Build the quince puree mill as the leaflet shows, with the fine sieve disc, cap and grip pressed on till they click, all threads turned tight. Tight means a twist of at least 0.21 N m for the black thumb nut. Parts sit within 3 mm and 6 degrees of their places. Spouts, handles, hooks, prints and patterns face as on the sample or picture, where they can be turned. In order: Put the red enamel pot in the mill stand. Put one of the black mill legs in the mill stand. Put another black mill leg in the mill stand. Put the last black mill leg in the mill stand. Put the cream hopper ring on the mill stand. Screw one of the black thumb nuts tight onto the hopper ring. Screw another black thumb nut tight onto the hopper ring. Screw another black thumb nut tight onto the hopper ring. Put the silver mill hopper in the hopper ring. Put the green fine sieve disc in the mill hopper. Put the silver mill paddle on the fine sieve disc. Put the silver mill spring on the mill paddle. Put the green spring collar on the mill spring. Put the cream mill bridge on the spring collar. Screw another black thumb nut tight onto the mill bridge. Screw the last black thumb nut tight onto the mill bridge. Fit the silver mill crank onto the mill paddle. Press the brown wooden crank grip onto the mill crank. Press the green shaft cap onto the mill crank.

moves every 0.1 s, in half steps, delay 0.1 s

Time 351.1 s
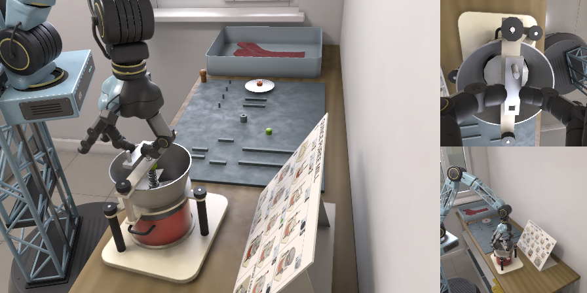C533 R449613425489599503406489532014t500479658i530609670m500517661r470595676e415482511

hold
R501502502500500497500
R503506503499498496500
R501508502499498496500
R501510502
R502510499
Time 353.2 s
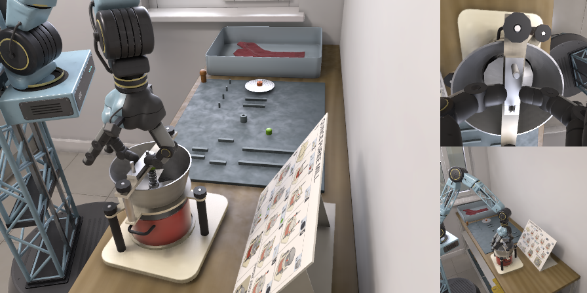C533 R449620426492600502405492532014t500479658i530609670m500517661r470595676e417483510

hold
Rt500498500m500502500
Rt500496500i500506496m500504500r500511494
Rt500493500i500508494m500507500r500517491
Ri500512491m500507499r500517490
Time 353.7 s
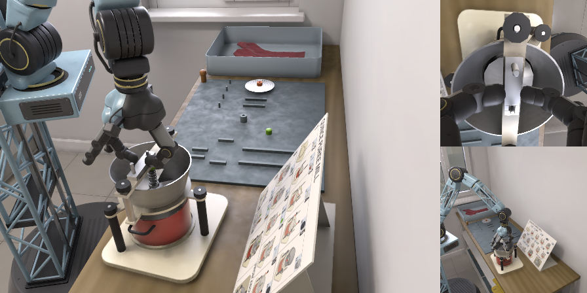C533 R449620426492600502406492532019t500477658i530611668m500519661r470600674e417483510

Rt500496500i500511491r500516490
Ri500508493r500514490
R500498500r500511492
R500490500i500503498
R500478500m500501500
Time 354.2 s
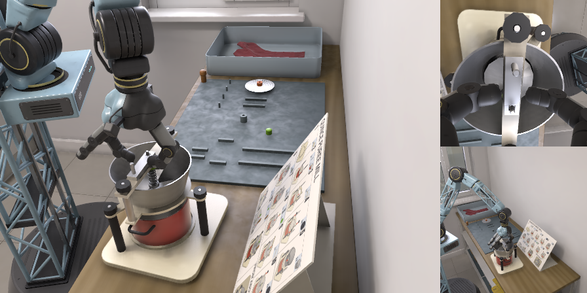C533 R449620426492600502406492532030t500472658i530623658m500525660r470622659e417483510

R500464506500498500500t500496500m500504500r500502498
R502458514500494500500
R504470539502486499500t500497500
R507488563502476499500i500501499
R508500583502468499500
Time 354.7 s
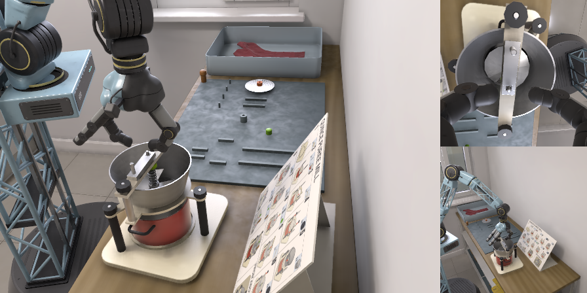C533 R450612431492600502404492525037t500469658i530624658m500529660r470625657e411479514

R510502594502464499500
R511504599503462497500
R511506599504462499500i500502498
R510508597504462499500
R511510599504462499500
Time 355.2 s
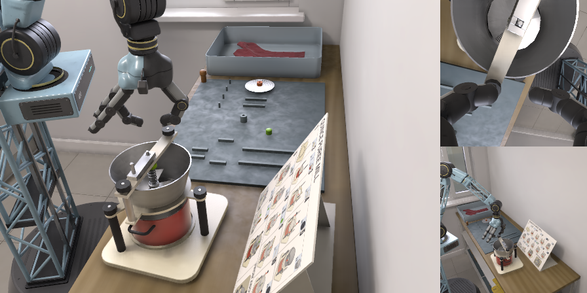C533 R452613455493600501401493492037t500468658i530623658m500529660r470625657e399473523

R510512600503462497500
R510514600502462499500
R510518597502462499500
R510520597504462499500
R510522597504462499500
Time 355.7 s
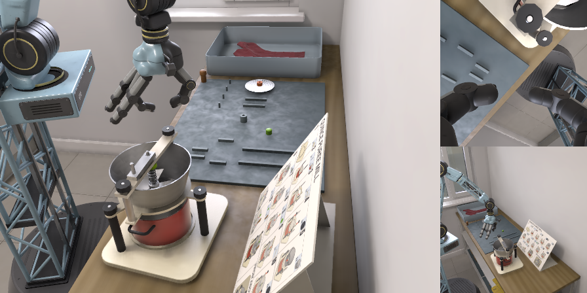C533 R455617481494600501409495458038t500468658i530623659m500529660r470625657e390470529

R510520600504462499500
R510520600503462497500
R509520598503462497500
R510522597503462497500
R511522599504462499500
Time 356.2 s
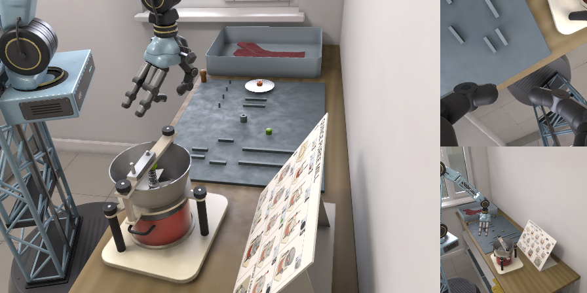C533 R458622506495600501429497430038t500468658i530623659m500529660r470625657e388469533

R511522599503462497500
R510522597502462499500
R509520598502462499500
R509520598504462499500
R510520597503462497500
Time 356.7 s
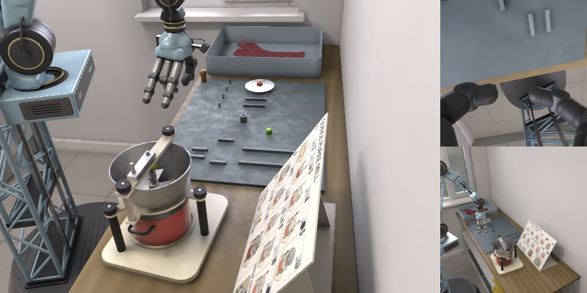C533 R460628532496600500457498410038t500468658i530623659m500529660r470625657e390470539

R510522597503462497500
R511522599503460497500
R511522599503462497500
R510522597502462499500
R511520599502462499500e531514526
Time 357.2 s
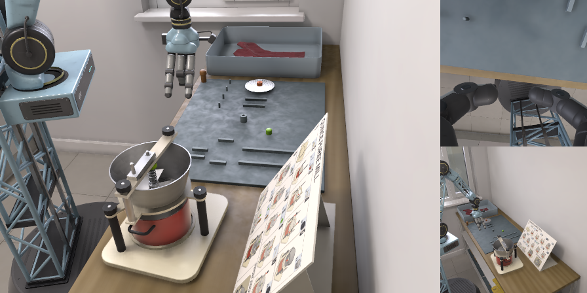C533 R463634558497600500491500400038t500468658i530623659m500529660r470625657e396472547

R509520598503462500500
R510520597504462499500
R509522598503462497500
R511522599502462499500
R510522597502462499500
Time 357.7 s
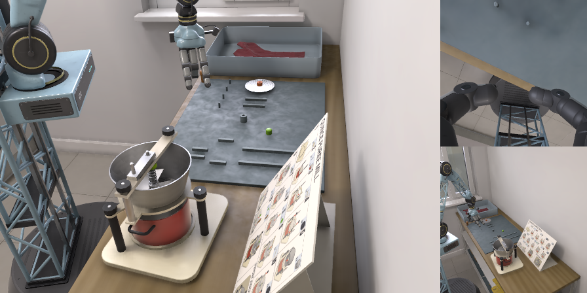C533 R466640583498600500526500403038t500468658i530623659m500529660r470625657e404476556

R510522597502462499500
R510520597503462497500
R510520600503462497500
R510522597502462499500
R509522598502462499500
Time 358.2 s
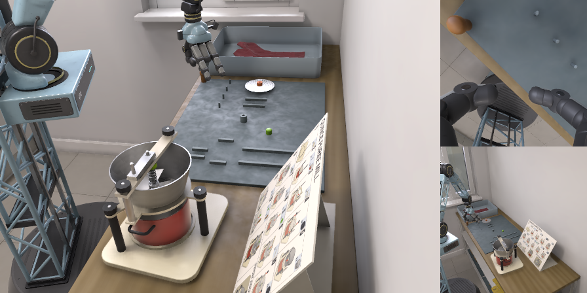C533 R469645609499600500557501418038t500468658i530623659m500529660r470625657e412483567

R510522597502462499500
R510520594502462499500
R510522584502466499500
R507522569502474499500
R504522541502484499500e520524520
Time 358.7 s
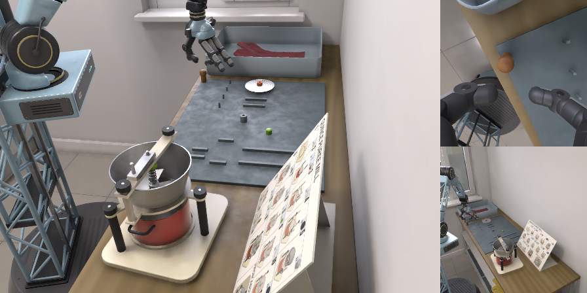C533 R471651633499600499581500441038t500468658i530623659m500529660r470625657e419492580

R502520517e515516508
R500512503e510508502
R500504500
hold
hold
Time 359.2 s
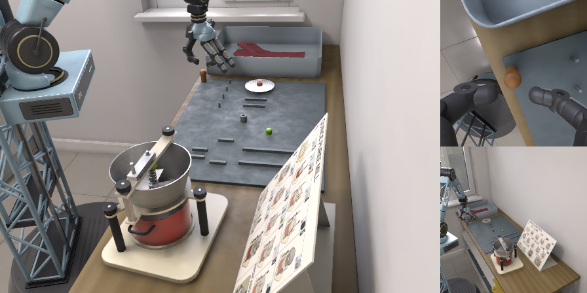C533 R472654637500600500583500445038t500468658i530623659m500529660r470625657e422496583

hold
R499506498
R499514498
R500526500
R500532500t500502500i500502498m500498500
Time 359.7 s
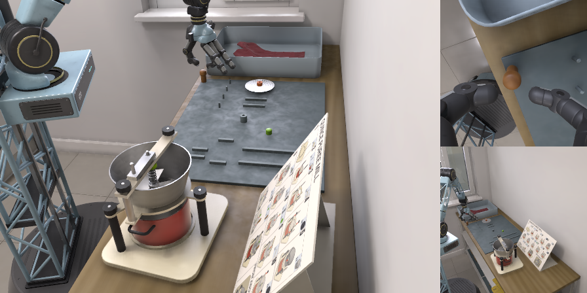C533 R471656636500600500583500445038t500468658i530623659m500529660r470625657e423496583

R500530500t500505500m500495500
R500520500t500505500
R500510500t500504500m500495500
Rt500503500m500495500
Rm500495500
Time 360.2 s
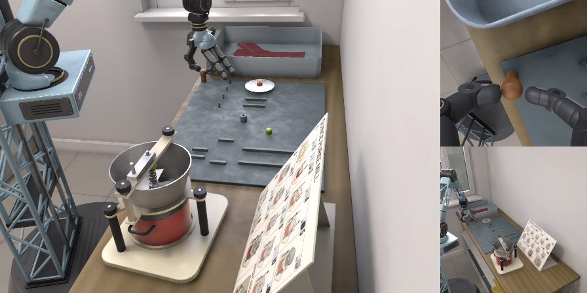C533 R472662637500600500583500445028t500473658i530622659m500524660r470625657e426500586

Rt500503500m500495500
Rt500503500m500495500
Rt500504500m500495500
R499500498499498498500t500500499m500499500
Rt500502498i500501499m500496497r500497503
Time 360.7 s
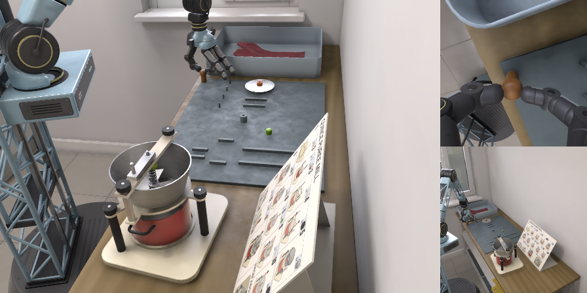C533 R472662636500600500583500445020t500476659i530622659m500519661r470625657e426500586

R500500500500500500500i500499500r500494505
Rt500504499i500498501m500494498r500494505
Rt500504499i500499501
Ri500501499m500494498r500495504
R500498500t500505498i500502499m500493497r500494504
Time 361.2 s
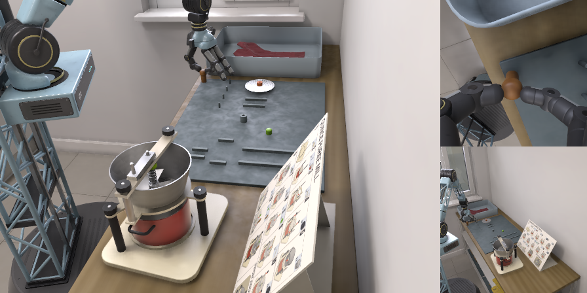C533 R472662636500600500584500445019t500476658i530616664m500518660r470619662e425500586

R499492498m500492496r500494505
R499478498t500506498i500498502m500491496r500494504
R499456493t500506497i500497502m500490495r500494504
R500438484t500507497i500498502m500489495r500497502
R496430459t500508496i500498501r500496502
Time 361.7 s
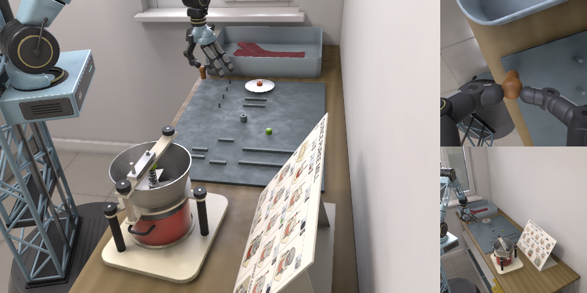C533 R471656636500600500584500445019t500476658i530615665m500518660r470610669e423497584

R492434433500498500500i500495503m500488494r500496502
R488448410
R489462399500498500500t500509496i500493505m500486493r500495503
R488472391500498500500t500510495i500492505m500485492r500495503
R489472390501496502500r500494503
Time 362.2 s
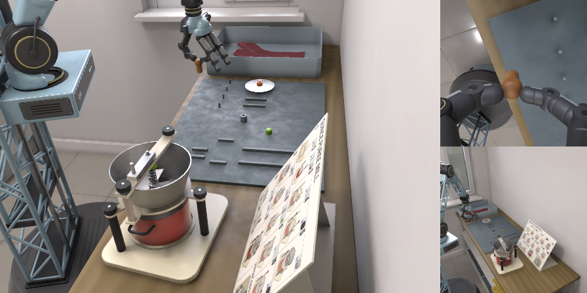C533 R469642615501600500584499446019t500476659i530609669m500518660r470604671e414484569

R489472390t500511495m500484492r500495503
R489472390498498501500t500511494i500496502m500483491r500495502
R488472391498498501500i500495502r500496502
R488472391
R488472391498498501500i500495502r500498501
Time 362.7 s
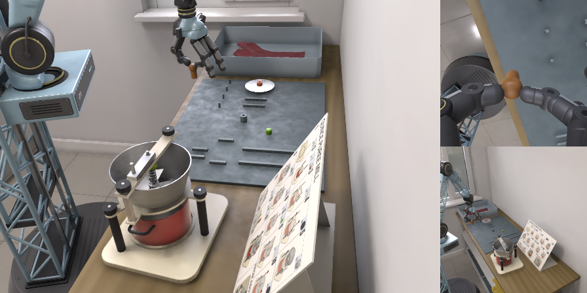C533 R466635587501600501586500448018t500476659i530600674m500518661r470597675e404476552

R488472391i500496502
R488472391500498500500
R489472390500496500500
R488472391
R488472391
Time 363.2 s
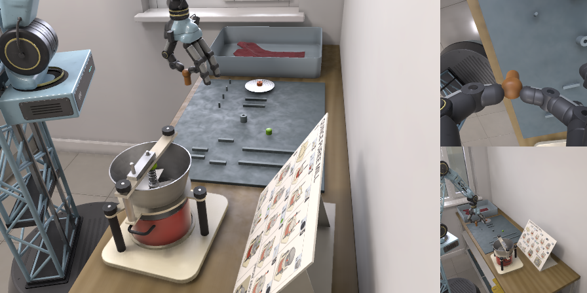C533 R463627559501600502587500451018t500476659i530595676m500518660r470595676e392470539

R488472391497498500500
R488474391
R488472391498498501500
R489472390500498500500
R489472390500498500500
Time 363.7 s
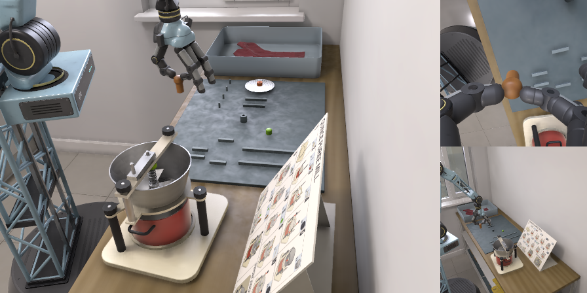C533 R460620530501600502588500452018t500476659i530595676m500518661r470595676e381467533

R488472391498496501500
R491472392
R488474391497498500500
R488474391
R488472391500498500500
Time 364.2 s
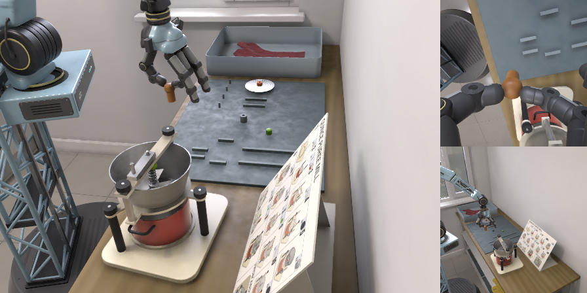C533 R456613502501600503589500454018t500476659i530595676m500518661r470595676e375466529

R489472390
R489474390498498501500
R488474391498496501500
R488474391
R489476390499498498500
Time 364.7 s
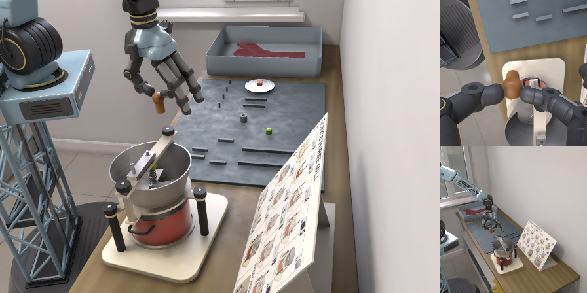C533 R453606474501600503590501457018t500476659i530595676m500518661r470595676e376467524

R486480390
R488482391498498501500
R489482390498498501500
R490484387e526514454
R488486389499498498500
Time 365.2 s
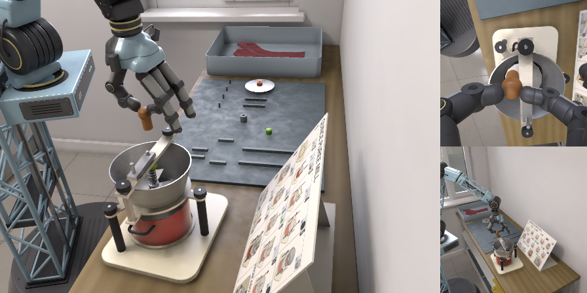C533 R450601445501600504591501458018t500476659i530595676m500518661r470595676e383469516

R486486393500496500500
R489488399
R490492416
R490500434
R496508461499498498500
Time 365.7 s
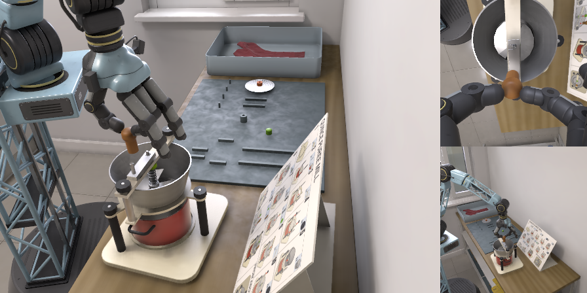C533 R447598420501600504592501460018t500476659i530595676m500518661r470595676e390474503

R498516483
R500512497
hold
hold
hold
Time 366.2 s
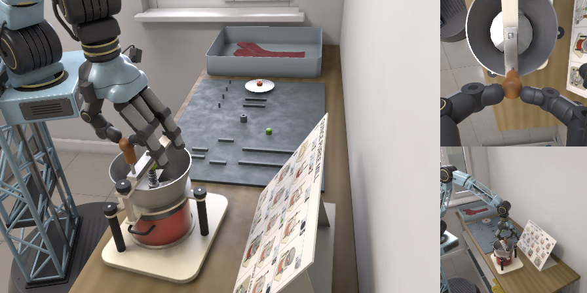C533 R447600416501600504592500461018t500476659i530595676m500518661r470595676e392475499

R500500500
R500504500500500503500
R497508500502500506500
R500510500
R500512500
R500510500
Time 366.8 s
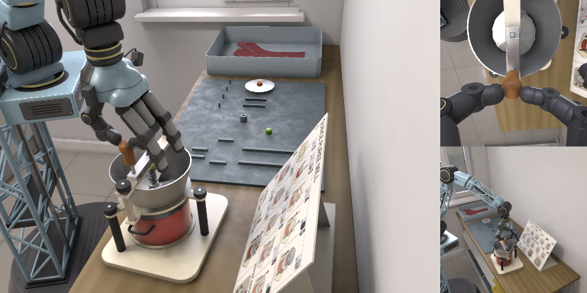C533 R447602416499600505592503461018t500476659i530595676m500518661r470595676e394476498

R500510500
R500512500
R500512503
R500512503
R500510500
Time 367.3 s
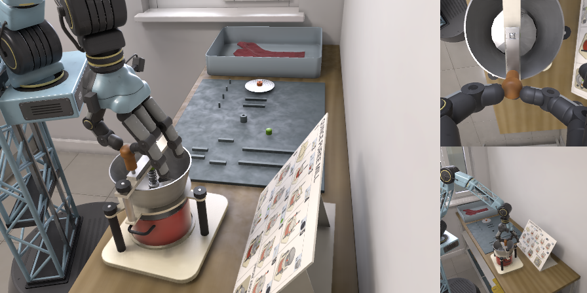C533 R447605416499600505592503461018t500476659i530595676m500518661r470595676e395477497

R500512500
R500512500
R500512500
R500510500
R500508500
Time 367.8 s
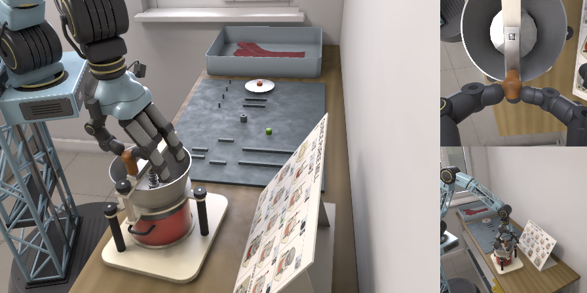C533 R447608416499600505592503461018t500476659i530595676m500518661r470595676e396477496

R500506500
R500508500
R500500500
hold
hold
hold
